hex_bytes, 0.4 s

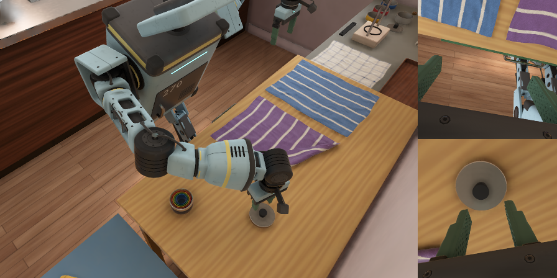R 177 798 389, -1 100 0, -89 -1 -46, 44. L 300 598 1019, 0 100 0, -68 0 -73, 110. Base. Camera 1745, 1 78 63, 100 -1 0

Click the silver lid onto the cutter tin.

8587928028008008009A0800800800800800800000800800800
